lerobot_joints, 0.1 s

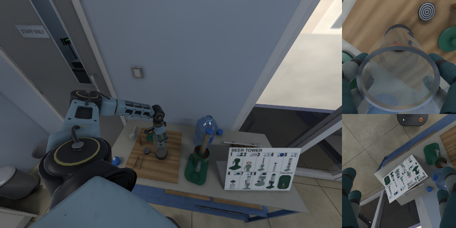R joints -13 147 51 88 -32 108 131, 366 -190 775, 0 0 -100, 0 100 0, 112, tips 19 -66 131, 19 66 131, -19 66 131, -19 -66 131. L joints 71 77 -102 99 -100 61 99, 405 411 241, 0 0 -100, 28 96 0, 75, tips 19 45 131, 19 -47 131, -19 -46 131, -19 45 132. Torso joints 941. Base. Head 41 42. Camera 117 57 867, 55 49 -68, 66 -75 0
{"right_j1.pos": -12.6, "right_j2.pos": 146.9, "right_j3.pos": 50.8, "right_j4.pos": 88.0, "right_j5.pos": -32.0, "right_j6.pos": 107.6, "right_j7.pos": 131.4, "right_grip.pos": 100, "right_thumb_x.pos": 18.6, "right_thumb_y.pos": -65.8, "right_thumb_z.pos": 131.2, "right_index_x.pos": 18.6, "right_index_y.pos": 65.7, "right_index_z.pos": 131.2, "right_middle_x.pos": -18.6, "right_middle_y.pos": 65.7, "right_middle_z.pos": 131.2, "right_ring_x.pos": -18.6, "right_ring_y.pos": -65.7, "right_ring_z.pos": 131.2, "left_j1.pos": 70.8, "left_j2.pos": 76.8, "left_j3.pos": -101.6, "left_j4.pos": 99.0, "left_j5.pos": -100.0, "left_j6.pos": 61.0, "left_j7.pos": 99.2, "left_grip.pos": 67, "left_thumb_x.pos": 19.2, "left_thumb_y.pos": 44.9, "left_thumb_z.pos": 130.9, "left_index_x.pos": 18.6, "left_index_y.pos": -46.5, "left_index_z.pos": 131.5, "left_middle_x.pos": -18.6, "left_middle_y.pos": -45.9, "left_middle_z.pos": 131.4, "left_ring_x.pos": -18.6, "left_ring_y.pos": 44.7, "left_ring_z.pos": 131.5, "t1.pos": 940.8, "forward.pos": 0.0, "left.pos": 0.0, "turn_left.pos": 0.0, "pan.pos": 41.4, "tilt.pos": 42.4}

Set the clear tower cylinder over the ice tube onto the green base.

{"right_j1.pos": -12.5, "right_j2.pos": 146.8, "right_j3.pos": 50.8, "right_j4.pos": 88.2, "right_j5.pos": -32.0, "right_j6.pos": 107.6, "right_j7.pos": 131.5, "right_grip.pos": 100, "right_thumb_x.pos": 18.6, "right_thumb_y.pos": -65.8, "right_thumb_z.pos": 131.2, "right_index_x.pos": 18.6, "right_index_y.pos": 65.7, "right_index_z.pos": 131.2, "right_middle_x.pos": -18.6, "right_middle_y.pos": 65.7, "right_middle_z.pos": 131.2, "right_ring_x.pos": -18.6, "right_ring_y.pos": -65.7, "right_ring_z.pos": 131.2, "left_j1.pos": 72.1, "left_j2.pos": 78.4, "left_j3.pos": -100.5, "left_j4.pos": 100.9, "left_j5.pos": -99.6, "left_j6.pos": 63.4, "left_j7.pos": 98.9, "left_grip.pos": 54, "left_thumb_x.pos": 18.7, "left_thumb_y.pos": 24.4, "left_thumb_z.pos": 129.3, "left_index_x.pos": 18.6, "left_index_y.pos": -16.1, "left_index_z.pos": 128.5, "left_middle_x.pos": -18.6, "left_middle_y.pos": -13.7, "left_middle_z.pos": 127.3, "left_ring_x.pos": -18.6, "left_ring_y.pos": 14.2, "left_ring_z.pos": 127.4, "t1.pos": 941.0, "forward.pos": -0.1, "left.pos": 0.1, "turn_left.pos": 0.0, "pan.pos": 41.3, "tilt.pos": 42.4}
